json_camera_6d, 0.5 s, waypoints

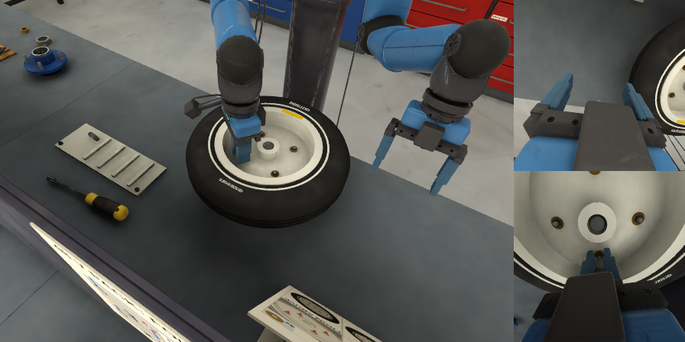R -34 -39 710, -3 63 77, 36 73 -58, 18. L 267 5 595, -16 78 61, -85 -42 32, 94. Base. Camera 638, 3 -63 -77
{"right": {"position": [-0.034, -0.039, 0.710], "rotation": [0.933, -0.261, 0.248, 0.359, 0.728, -0.584], "gripper": 0.018}, "left": {"position": [0.267, 0.005, 0.595], "rotation": [-0.505, 0.470, -0.724, -0.849, -0.422, 0.318], "gripper": 0.094}, "base": [0.000, 0.000, 0.000]}

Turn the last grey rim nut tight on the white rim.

{"right": {"position": [-0.034, -0.039, 0.710], "rotation": [0.546, -0.638, 0.543, 0.837, 0.439, -0.327], "gripper": 0.002}, "left": {"position": [0.267, 0.005, 0.595], "rotation": [-0.505, 0.470, -0.724, -0.849, -0.422, 0.318], "gripper": 0.094}, "base": [0.000, 0.000, 0.000]}
